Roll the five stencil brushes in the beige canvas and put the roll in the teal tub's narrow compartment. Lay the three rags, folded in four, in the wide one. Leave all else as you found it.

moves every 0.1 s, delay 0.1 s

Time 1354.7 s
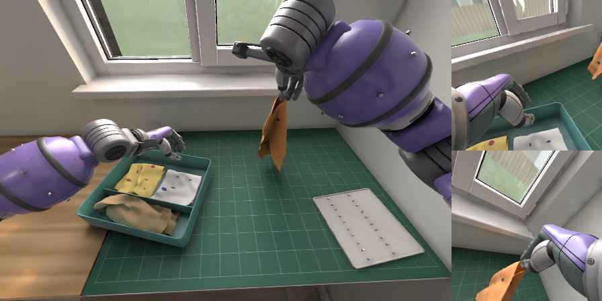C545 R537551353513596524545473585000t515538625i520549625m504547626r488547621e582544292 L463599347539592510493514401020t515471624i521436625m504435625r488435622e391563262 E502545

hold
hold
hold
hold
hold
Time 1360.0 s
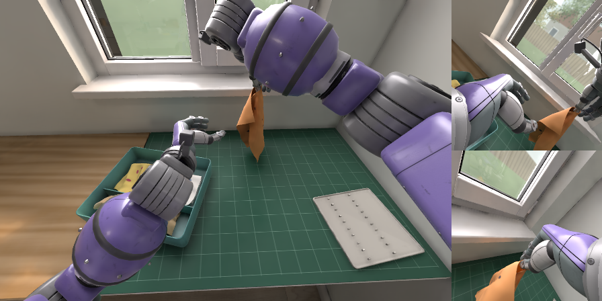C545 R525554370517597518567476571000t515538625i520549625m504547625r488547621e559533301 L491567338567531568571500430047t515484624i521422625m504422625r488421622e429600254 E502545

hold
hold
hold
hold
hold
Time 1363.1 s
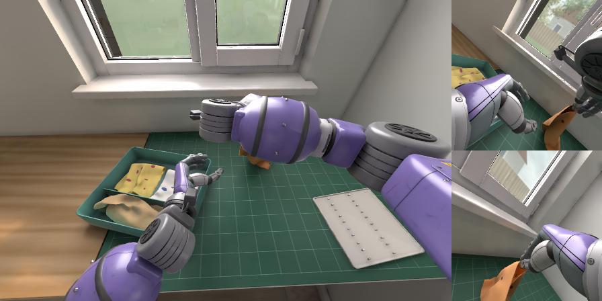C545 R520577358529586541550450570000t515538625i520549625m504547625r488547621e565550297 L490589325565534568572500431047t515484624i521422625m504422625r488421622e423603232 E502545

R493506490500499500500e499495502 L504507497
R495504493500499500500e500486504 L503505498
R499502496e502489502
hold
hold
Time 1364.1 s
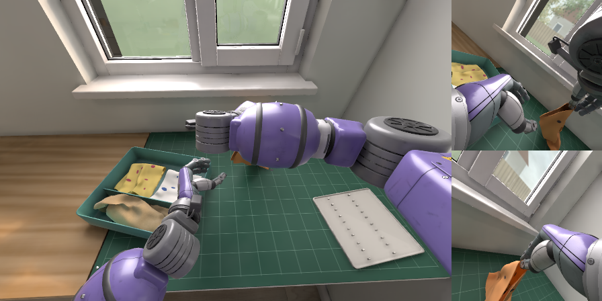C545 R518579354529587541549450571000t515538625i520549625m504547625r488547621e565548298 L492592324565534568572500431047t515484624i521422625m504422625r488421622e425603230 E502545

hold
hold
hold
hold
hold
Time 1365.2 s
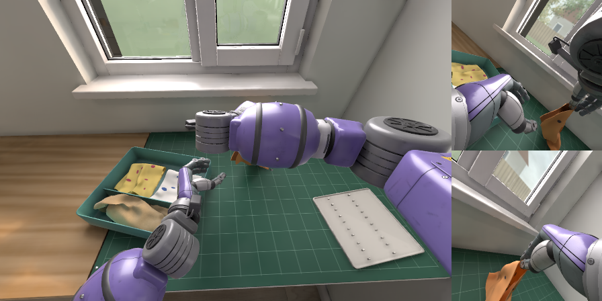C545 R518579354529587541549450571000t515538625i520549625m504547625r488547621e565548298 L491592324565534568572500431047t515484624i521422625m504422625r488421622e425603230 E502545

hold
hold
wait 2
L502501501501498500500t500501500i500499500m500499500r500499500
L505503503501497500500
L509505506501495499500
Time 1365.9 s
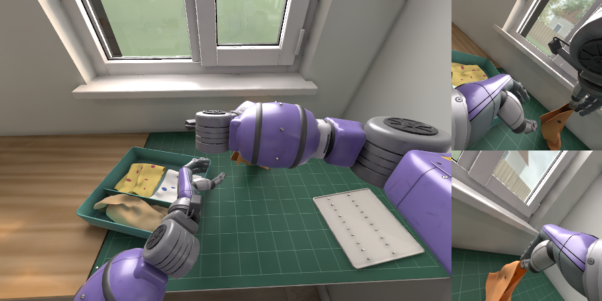C545 R518579354529586541549450571000t515538625i520549625m504547625r488547621e565547298 L492592325564534569573500432048t515484624i521422625m504422625r488421622e425604230 E502545

L512506508501493499500t500501500e525507503
L514507508501492499500e529507503
L513507508501492499500e527506504
L513507509501492499500e523504509
L513507509502492499500e518502514
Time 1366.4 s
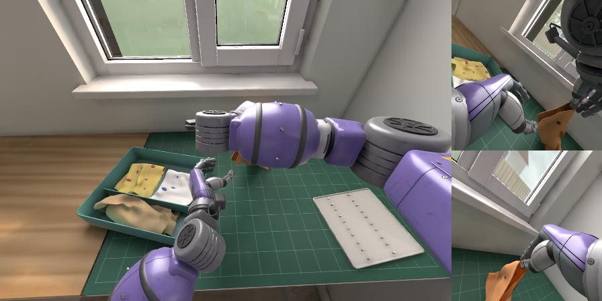C545 R518579354529587541549450571000t515538625i520549625m504547625r488547621e565548298 L497595329556532577581500441049t515486624i521421625m504421626r488420622e438607231 E502545

L512507510502493499500e518501513
L511507511501494499500e519501509
L511505512500496500500e517500509
L510506512
L508506513
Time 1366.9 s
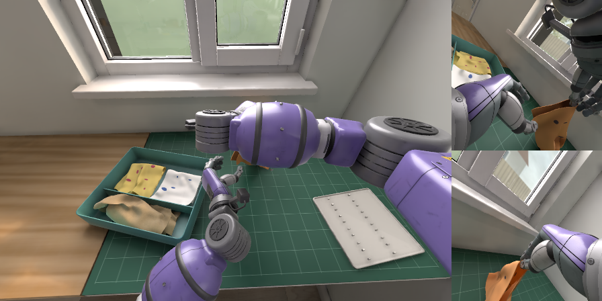C545 R518579354529586541549450571000t515538625i520549625m504547625r488547621e565547298 L503598334547529583587500451050t515486624i521421625m504421626r488420622e448608237 E502545

L508505513
L508504514
L508505513
L506504511
L504502508
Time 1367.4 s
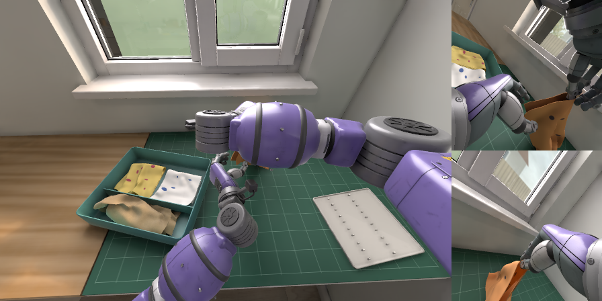C545 R518579354529587541549450571000t515538625i520549625m504547625r488547621e565547298 L507601342547530583587501451050t515486624i521421625m504421626r488420622e453607242 E502545

L502501504
hold
hold
Lt500497500i500503500m500503500r500503500
Lt500495500i500505500m500505500r500505500
Lt500495500i500505500m500505500r500505500
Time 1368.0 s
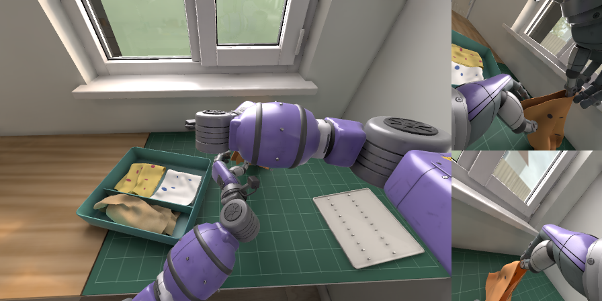C545 R518579354529587541549450571000t515538625i520549625m504547625r488547621e565547298 L508602344547530583587500451047t515484624i521422625m504422625r488422622e454607243 E502545

Lt500496500i500505500m500505500r500505500
Lt500496500i500505500m500505500r500505500
Lt500496500i500505500m500505500r500505500
Lt500496500i500505500m500505500r500505500
Lt500496500i500505500m500505500r500505500
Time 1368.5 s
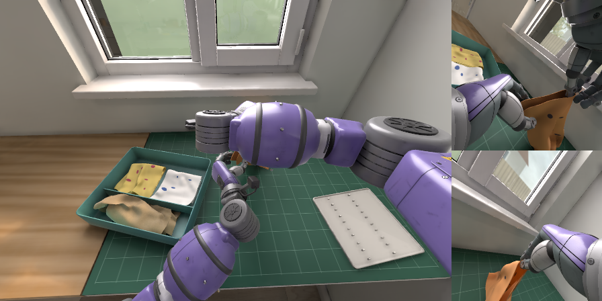C545 R518579354529587541549450571000t515538625i520549625m504547625r488547621e565547298 L508602344547530583587500451032t515478624i521431625m504430626r488430622e454607243 E502545

Lt500496500i500505500m500505500r500505500
Lt500496500i500505500m500506500r500505500
Lt500496500i500505500m500506500r500505500
Lt500495500i500505500m500506500r500505500
Lt500495500i500505500m500506500r500505500
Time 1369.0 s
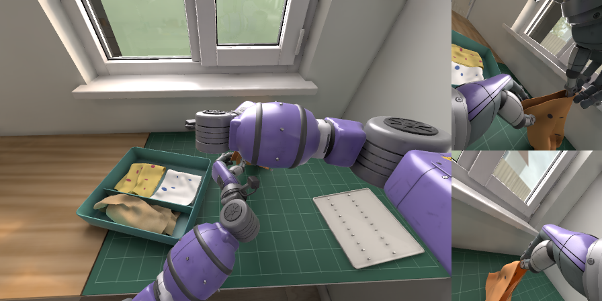C545 R518579354529587541549450571000t515538625i520549625m504547625r488547621e565547298 L508602344547530583587500451018t515472624i521438625m504439626r488438622e454607243 E502545

Lt500495500i500505500m500506500r500505500
Lt500495500i500506500m500506500r500505500
Lt500495500i500506500m500506500r500505500
Lt500495500i500506500r500506500
Lt499495500i500506499m500506499r500506500
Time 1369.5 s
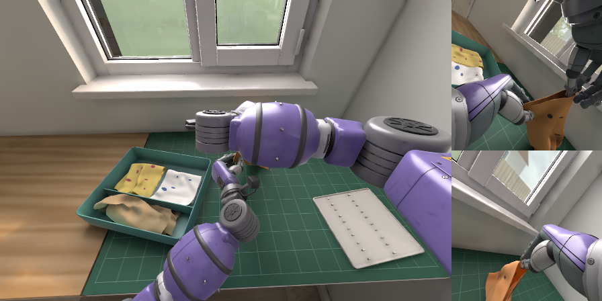C545 R518579354529587541549450571000t515538625i520549625m504547625r488547621e565547298 L508602344547530583587500451002t516464625i521447626m504448626r488446622e454607243 E502545

Lt499495499i500506498r500506500
Lt500493499
Lt501490497i499506498
Lt502478492i498513495m501507496
Lt504466484i497520491m501511494
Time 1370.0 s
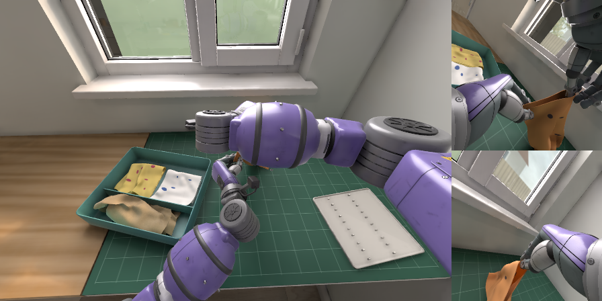C545 R518579354529587541549450571000t515538625i520549625m504547625r488547621e565547298 L508602344547530583587500451000t515464625i522449626m504450626r488452622e454607243 E502545

Lt504464482i497522490m501511494
hold
Lt505464482i497522489
hold
hold
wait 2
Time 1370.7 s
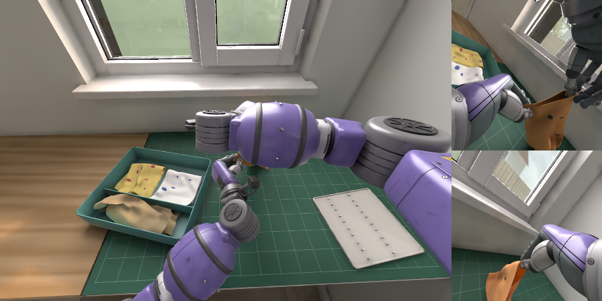C545 R518579354529587541549450571000t515538625i520549625m504547625r488547621e565547298 L508602344547530583587500451000t515462625i522449626m502452625r488453622e454607243 E502545

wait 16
R500498500499500501500t502516494i500492497m500498498r499503501
R501497500498499502500t501502498i501508502m500510500r500508500
R501496501498499503500t500486500i501519502m500521501r498527502
R501496501498500503500t500481500i500525501m500525502r499526500
R501496500498500502500t500480500i500521499m500516500r501519499
R501497500498500502500t500490499i500512498m500510499
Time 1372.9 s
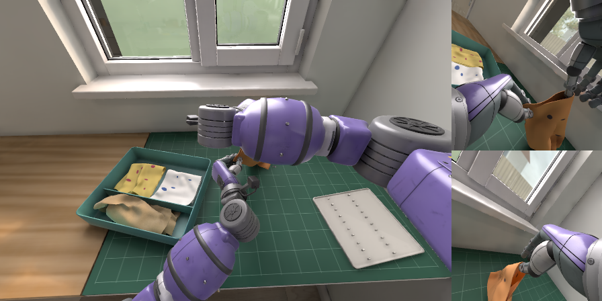C545 R518578354525589539550454573022t515527625i521564627m504565626r486569623e566547298 L508602344547530583587500451000t515462625i522449626m502452625r488453622e454607243 E502545

R501498500t500497500i500504499
hold
hold
hold
R500500500499500500500
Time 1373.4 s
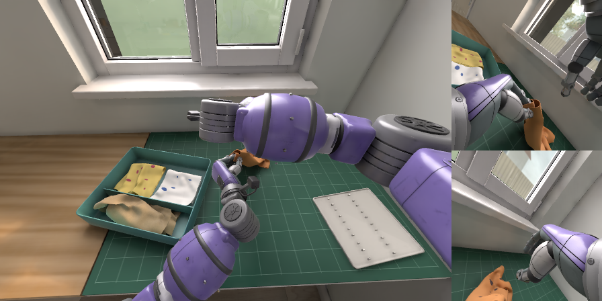C545 R518577354524590537551456574043t515518625i521575625m504575625r488576621e567547297 L508602344547530583587500451000t515462625i522449626m502452625r488453622e454607243 E502545

R501498500499499501500
R502494501499499502500
R504490501498498503500
R505488501497498503500
R505487501497498504500
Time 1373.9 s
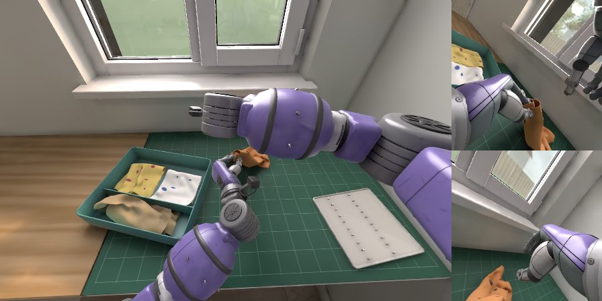C545 R519575354521591536551459575042t515518625i521575625m504575625r488576621e569546297 L508602344547530583587500451000t515462625i522449626m502452625r488453622e454607243 E502545

R505487502497498504500
R504490502497498503500
R503493501498499502500
R502496500
hold
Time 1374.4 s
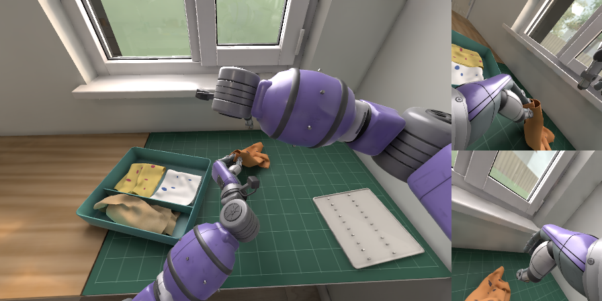C545 R521569355514594532551465579042t515518625i521575625m504575625r488576621e573543297 L508602344547530583587500451000t515462625i522449626m502452625r488453622e454607243 E502545

R500500500
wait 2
R500502500499499501500
R501507500498497504500
R503513500496496508500
R506518500495495512500e519521488
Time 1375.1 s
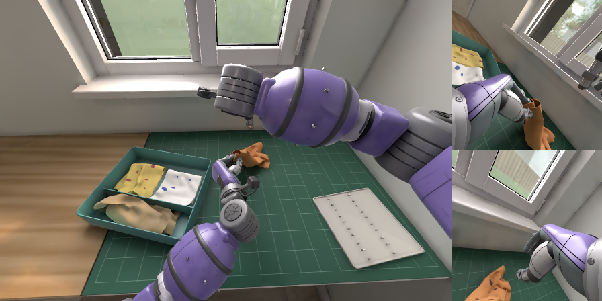C545 R521570355511595531550468580042t515518625i521575625m504575625r488576621e574544296 L508602344547530583587500451000t515462625i522449626m502452625r488453622e454607243 E502545

R509521500495493516500e524529482
R514523500496493519500e530534474
R520520500498493520500e533534468
R527516499501493520500e535532462
R533511497504494518500e536529457
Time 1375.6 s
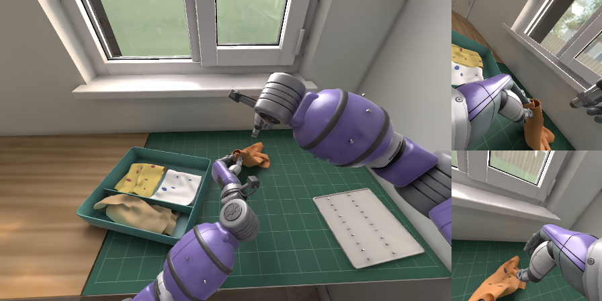C545 R526580355481595523547488588042t515518625i521575625m504575625r488576621e587558285 L508602344547529583587500451000t515462625i522449626m502452625r488453622e454607243 E502545

R538504495507496516500e534523454
R541499494509497513500e532517452
R542494493511497509500e530510453
R539490492511497506500e526504457
R533488491511498504500e521500464
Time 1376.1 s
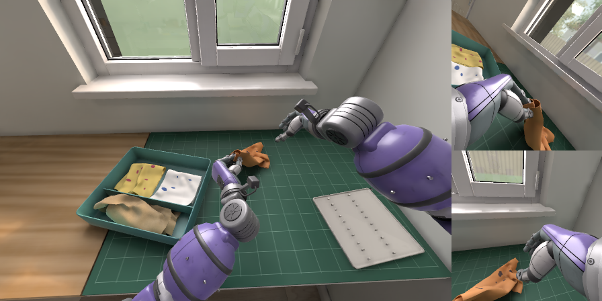C545 R544581353455584531542489590042t515518625i521575625m504575625r488576621e605569262 L508602344547529583587500451000t515462625i522449626m502452625r488453622e454607243 E502545

R526487492510498502500e517497471
R519490493507498500500e512496479
R511492496505499500500e507497487
R505497498e502499494
L500501500
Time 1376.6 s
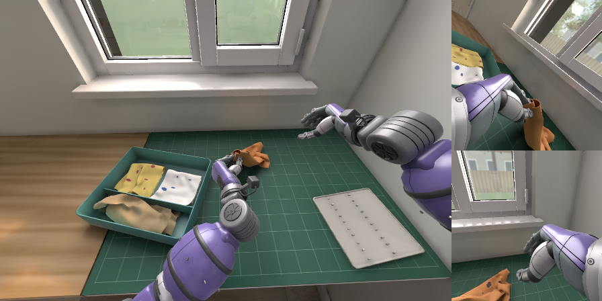C545 R557575349451577542539476589042t515518625i521575625m504575625r488576621e613567248 L508602344547530583587500451000t515462625i522449626m502452625r488453622e454607243 E502545

hold
hold
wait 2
L500499500
L500497501499501502500
L500495502498502505500
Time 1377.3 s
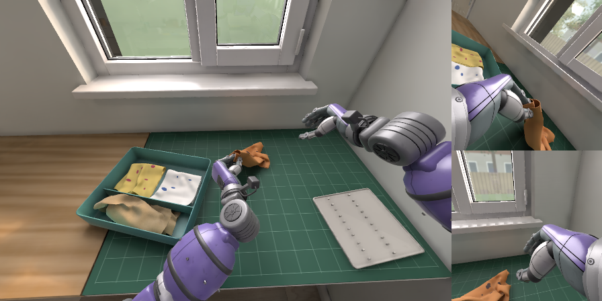C545 R557575349451576542539476589042t515518625i521575625m504575625r488576621e613567248 L508602344547530583587500451000t515462625i522449626m502452625r488453622e454607243 E502545

L500491503497503508500
L501488504495503510500e498496514
L501487505494504511500
L501487506495504512500
R500500500 L501488505495504512500
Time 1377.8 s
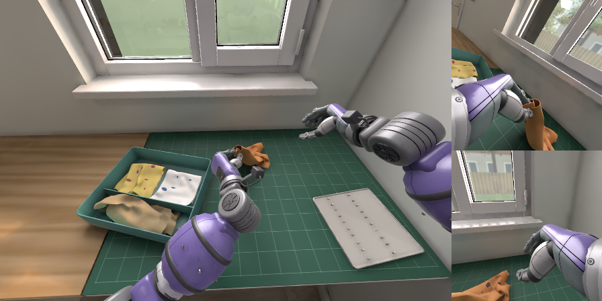C545 R557575349451576542539476589042t515518625i521575625m504575625r488576621e613567248 L509598345546542578584509446000t515462625i522448626m502452625r488453622e453605249 E502545

L501487505495504512500
L501487505495504512500e497492523
L501487505494504512500e493488528
L501488505494504512500e495488526
L500487505495504512500
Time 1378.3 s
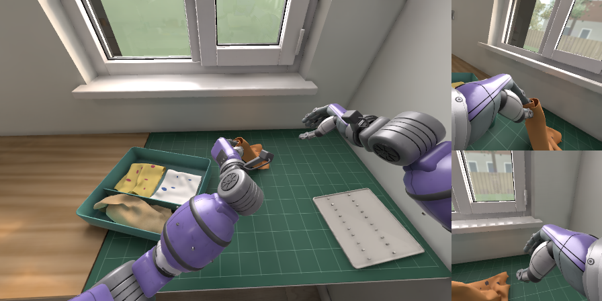C545 R557575349451576542539476589042t515518625i521575625m504575625r488576621e613567248 L509592347540559570576521439000t515462625i522448626m502452625r488453622e452601259 E502545

L501489505495504512500
L501488505495504512500
L500488505494504512500
L500488505494504511500
L501489505495504511500
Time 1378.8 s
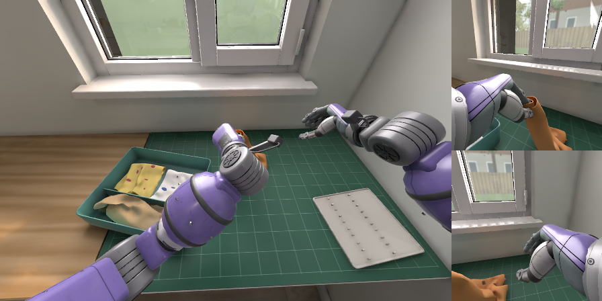C545 R557575349451576542539476589042t515518625i521575625m504575625r488576621e613567248 L509586350530573561566530431000t515462625i522448626m502452625r488453622e454596269 E502545

L501489504495504512500
L500489504495504512500
L500489505494504512500e503485518
L500489505494504512500e503484518
L500489505495504512500e504485516
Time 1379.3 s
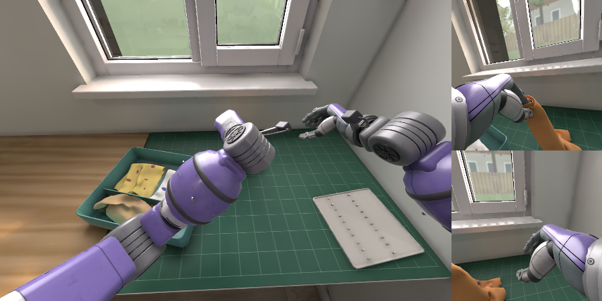C545 R557575349451576542539476589042t515518625i521575625m504575625r488576621e613567248 L508581352518584552554536424000t515461625i522448626m502452625r488453622e456590277 E502545

L501489504495504512500e505485515
L501490504495504512500
L501490505495504512500
L500490505494504511500
L500489505494504512500
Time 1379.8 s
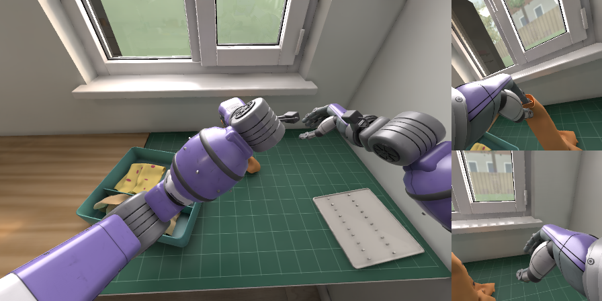C545 R557575349451576542539476589042t515518625i521575625m504575625r488576621e613567248 L508576354502590543540538417000t515461625i522448626m502452625r488453622e458582285 E502545

L500490505495504512500
L501490504495504512500
L501490504495504511500
L501490504495504512500
L501490505495504512500e502478513
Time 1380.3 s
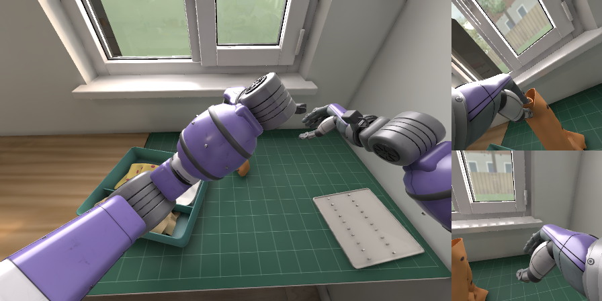C545 R557575349451576542539476589042t515518625i521575625m504575625r488576621e613567248 L508571356486593534525537411000t515461625i522448626m502452625r488453622e461573291 E502545

L501490505495504512500e499474515
L500490505495503511500e500477512
L500492503495503509500e501482509
L500495502496502506500e500487506
L500497501e499492504
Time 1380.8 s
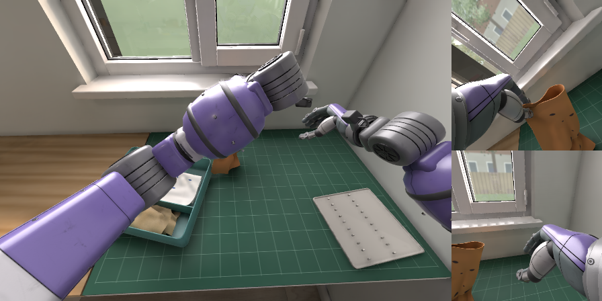C545 R557575349451576542539476589042t515518625i521575625m504575625r488576621e613568248 L507566358469591527513532406000t515461625i522448626m502453625r488453622e462562297 E502545

L500499501500501501500e499497501
L500500500
L500500500500500500500
hold
hold
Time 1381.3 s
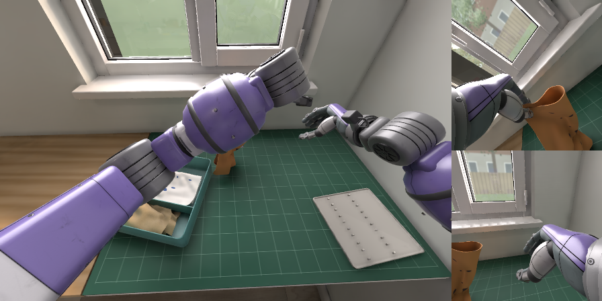C545 R557575349451576542539476589042t515518625i521575625m504575625r488576621e613568248 L507565358466591526510531406000t515461625i522448626m502453625r488453622e462561298 E502545

hold
hold
hold
hold
hold
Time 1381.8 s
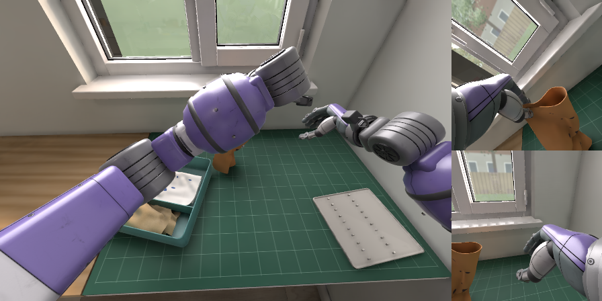C545 R557575349451576542539476589042t515518625i521575625m504575625r488576621e613568248 L507565358466591526511531406000t515461625i522448626m502453625r488453622e462560298 E502545

hold
hold
hold
hold
hold
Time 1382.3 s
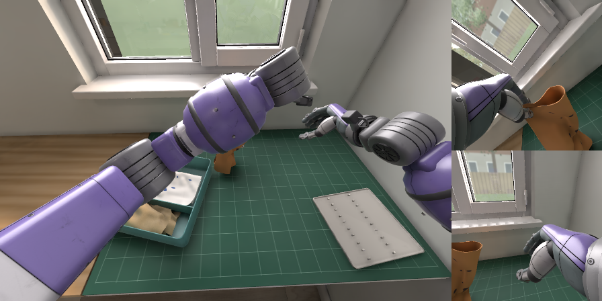C545 R557575349451576542539476589042t515518625i521575625m504575625r488576621e613568248 L507565358466591526511531406000t515461625i522448626m502453625r488453622e462560298 E502545

hold
hold
hold
hold
hold
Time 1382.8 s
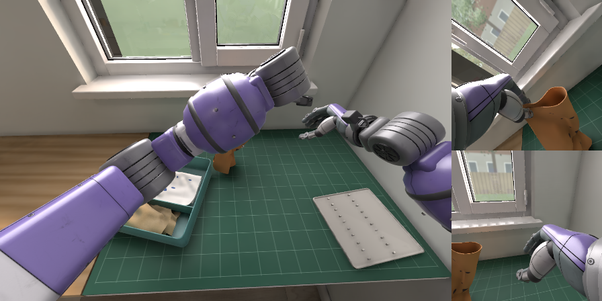C545 R557575349451576542539476589042t515518625i521575625m504575625r488576621e613568248 L507565358466591526511531406000t515461625i522448626m502453625r488453622e462560298 E502545

R498499503499497500500t500498500i500502500m500503500r500502500
R495498505498494502500t500493500i500508500m500508500r500508500
R493496508497491503500t500489500i500512500m500512500r500511500
R491494510497489504500
R490494512496488505500
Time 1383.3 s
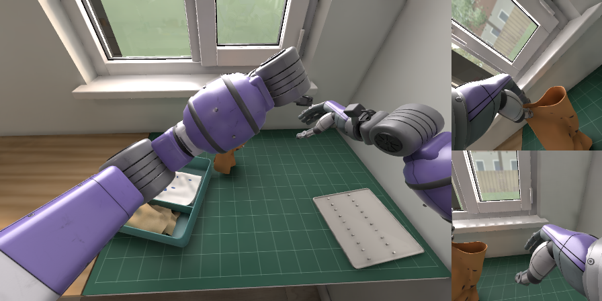C545 R555574351445576535531480593060t515510625i521585626m504585625r488585621e613566250 L507565358466591526511531406000t515461625i522448626m502453625r488453622e462560298 E502545

R489494512496488505500
R489494512496488505500
R489493512496487505500
R489494512496487505500
R489494512496488505500
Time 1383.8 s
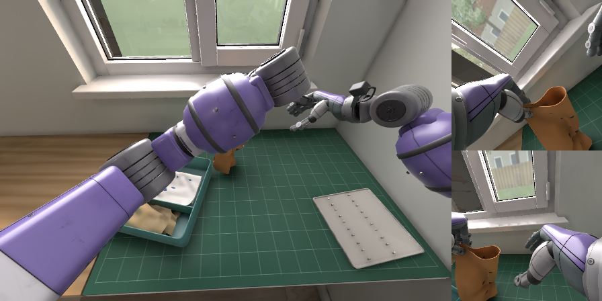C545 R548571357433573515511489599066t515507625i521587625m504588625r488587621e609564259 L507565358466591526511531406000t515461625i522448626m502453625r488453622e462560298 E502545

R488495512496488504500
R488495512496488504500
R488494512496487505500
R488495512496487505500
R488497511496488505500
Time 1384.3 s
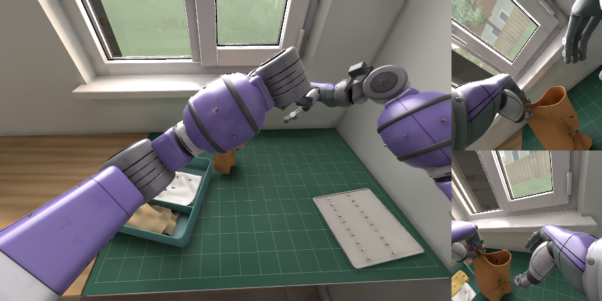C545 R542568362426567494488496599066t515507625i521587625m504588625r488587621e601563272 L507565358466591526511531406000t515461625i522448626m502453625r488453622e462560298 E502545

R487499509496489504500
R486502505497492503500
R485505503499495502500
R484508500
R483510498500499500500
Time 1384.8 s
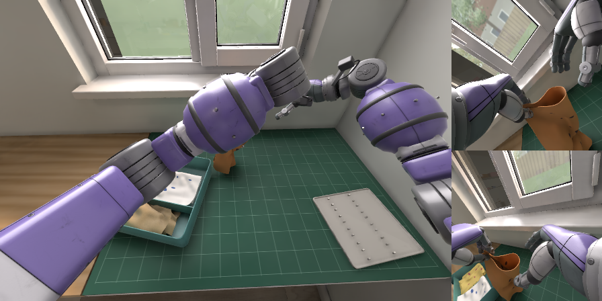C545 R535568365424562479473500596066t515507625i521587625m504588625r488587621e591561281 L507565358466591526511531406000t515461625i522448626m502453625r488453622e462560298 E502545

R483513496
R484514496
R486511496
R490508497
R495504499
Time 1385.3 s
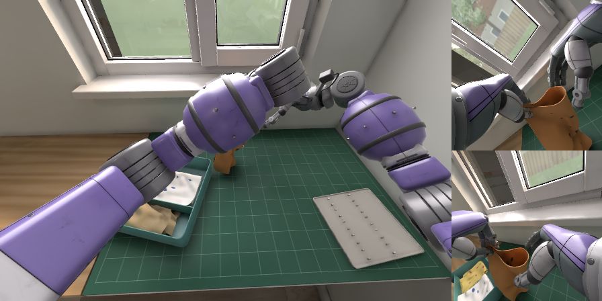C545 R527574363424562479473500596066t515507625i521587625m504588625r488587621e588565281 L507565358466591526511531406000t515461625i522448626m502453625r488453622e462560298 E502545

hold
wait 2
Rt500503500i500495500m500495500r500495500
hold
Ri500495500m500495500r500495500
Rt500503500i500495500m500495500r500495500
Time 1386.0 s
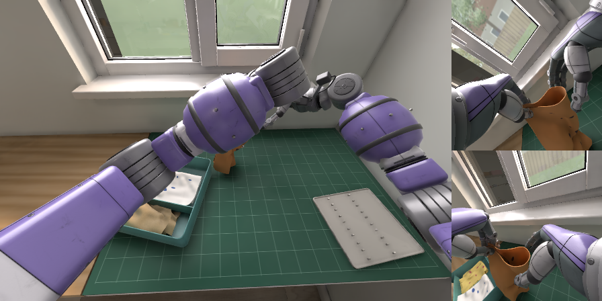C545 R526575363424562479473500596060t515508625i521584625m504584625r488584621e588566281 L507565358466591526511531406000t515461625i522448626m502453625r488453622e462560298 E502545

Ri500495500m500495500r500495500
Rt500503500i500495500m500495500r500495500
Rt500503500i500495500m500495500r500495500
Rt500504500i500495500m500495500r500495500
Rt500504500i500495500m500495500r500495500
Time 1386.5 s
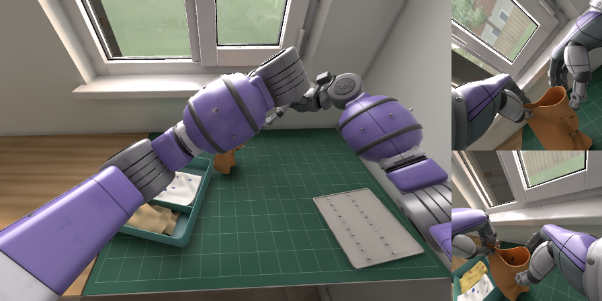C545 R526575363424562479473500596049t515512625i521576625m504577625r488576621e588566281 L507565358466591526511531406000t515461625i522448626m502453625r488453622e462560298 E502545

Rt500504500i500495500m500495500r500495500
Rt500505500i500495500m500495500r500495500
Rt500505500i500495500m500495500r500495500
Rt500506500i500495500m500495500r499495500
Rt500506500i500495500m500495500r499495500
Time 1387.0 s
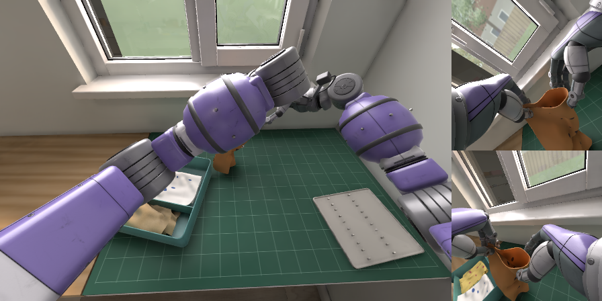C545 R526575363424562479473500596035t515519625i521568625m504569625r488568621e588566281 L507565358466591526511531406000t515461625i522448626m502453625r488453622e462560298 E502545

Rt500506500i500495500m500495500r500495500
Rt500506500i500495500m500495500r500495500
Rt500507500i500494500m500495500r500495500
Rt499507500i500494500m500495500r500495500
Rt499506500i500494500m500495500r500495500
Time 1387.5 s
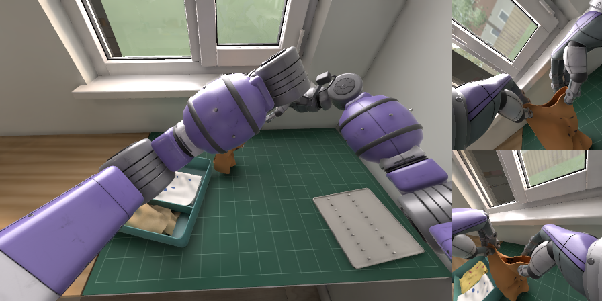C545 R526575363424562479473500596018t516528625i521561626m504561625r487561622e588566281 L507565358466591526511531406000t515461625i522448626m502453625r488453622e462560298 E502545

Rt500507500i500494500m500494500r500495500
Rt500507500i500494500m500494500r500495500
Rt500507499i500494499m500494499r500495500
Rt500507499i500493498m500494499r500495500
Rt500508499m500494499r500495500
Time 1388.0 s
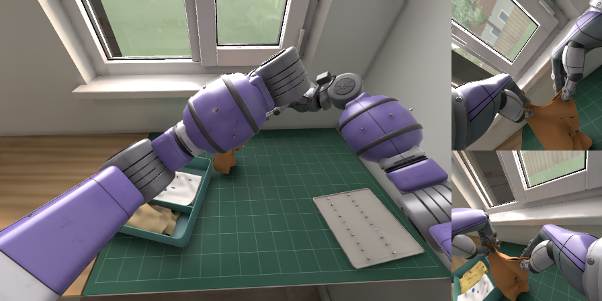C545 R526575363424562479473500596001t515537625i521552626m504553626r487553622e588566281 L507565358466591526511531406000t515461625i522448626m502453625r488453622e462560298 E502545

Rt500506498i500497499m501498499r500496500
Rt501513496i499493498m501496498
Rt501520493i499489496m501494497
Rt502522492i499488495m500493497
hold
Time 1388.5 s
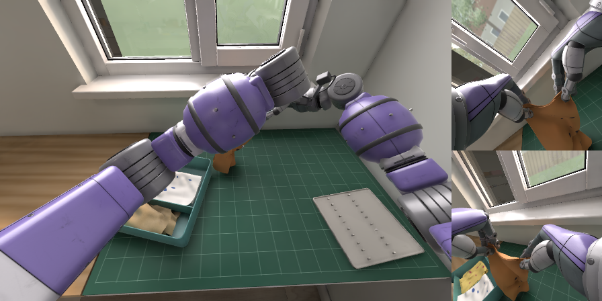C545 R526575363424562479473500596000t515537625i521551626m504552626r487547622e588566281 L507565358466591526511531406000t515461625i522448626m502453625r488453622e462560298 E502545

hold
hold
hold
R501500500
hold
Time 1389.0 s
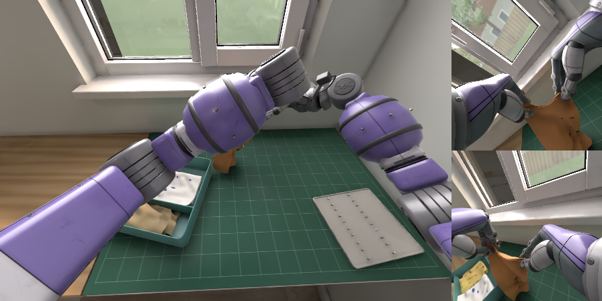C545 R526575363424562479473500596000t515539625i523551626m503552626r487547622e588566281 L507565358466591526511531406000t515461625i522448626m502453625r488453622e462560298 E502545

hold
hold
hold
hold
hold
hold
R501501501
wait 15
R500498499501501499500 L499499500500501498500
R499496499502501498500 L498498499500502496500
